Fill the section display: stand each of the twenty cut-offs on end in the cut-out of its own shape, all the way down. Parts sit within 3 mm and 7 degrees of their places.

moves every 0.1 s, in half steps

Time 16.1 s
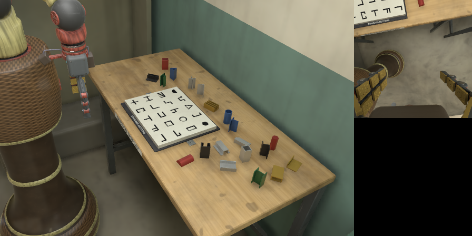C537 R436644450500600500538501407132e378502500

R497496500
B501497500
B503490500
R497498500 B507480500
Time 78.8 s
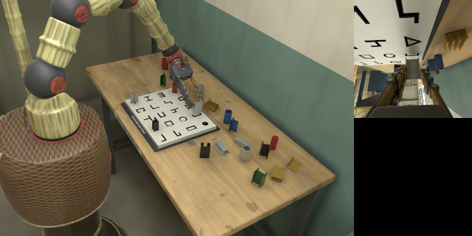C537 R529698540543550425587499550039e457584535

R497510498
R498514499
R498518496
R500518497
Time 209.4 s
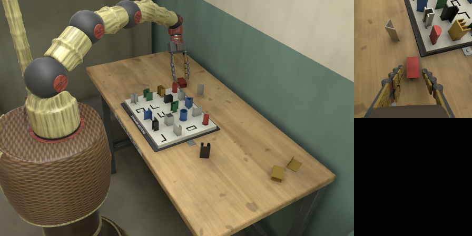C537 R513710612515587453405499469050e455611558

hold
R498496496500500500461
R498494496502500501461
hold
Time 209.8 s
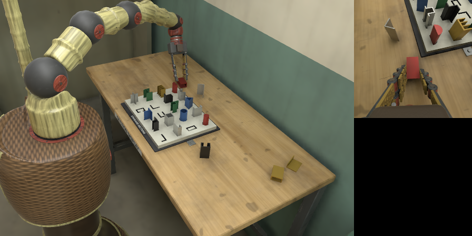C537 R513711612515587452405499469033e455612558

hold
hold
R498494496
R498486496
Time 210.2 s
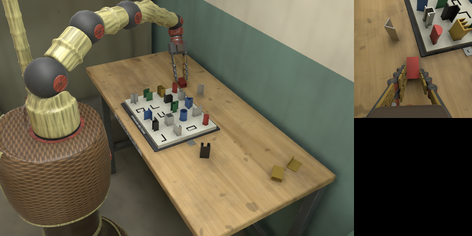C537 R514711612515587453405499469033e455612557

R498474496
R498458496
R498448496
R498446496
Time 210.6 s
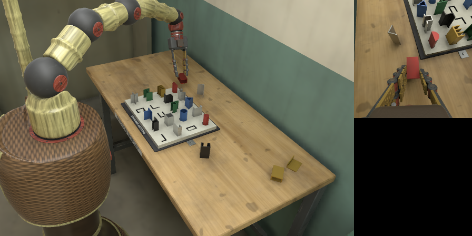C537 R514704612515587453405499468033e455607557

R497454495498500499500
R498470496
hold
Re502532504
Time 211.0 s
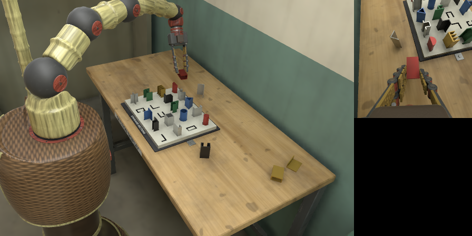C537 R514699612515587452405499468033e454604556

hold
hold
hold
R502472491504500501500
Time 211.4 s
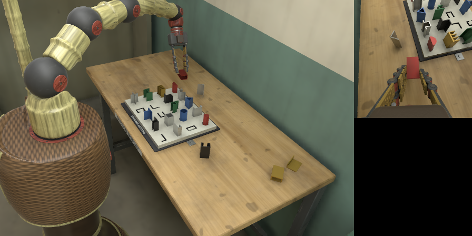C537 R514699612515587453405499468033e454604556

R508448483510502503500
R522420469525504507500
R532414451536504513500
R544424435549506516500
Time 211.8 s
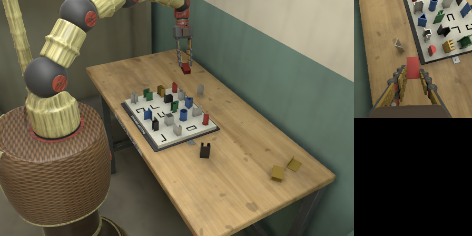C537 R519685606509595469405500470033e456586546

R551450423557508518500
R556474417566508520500
R558486411572508522500
R561492408573510520500
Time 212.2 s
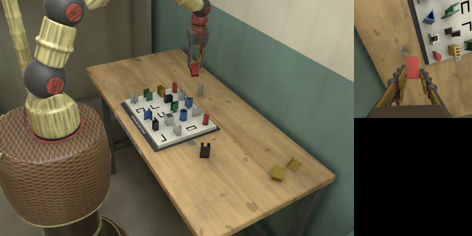C537 R530680590495599514403499475033e461566519

R559500407572510516500
R557506410570510515500
R554514410570510515500
R554528413571510513500
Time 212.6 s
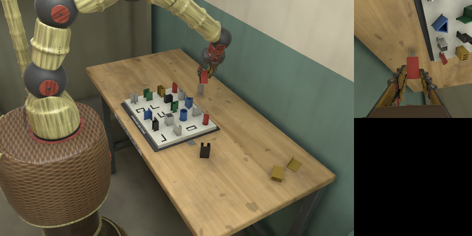C537 R542682572489580559402499482033e469565496

R553550414572508512500
R546570427564508510500
R531584448546506506500
R516580474526504503500
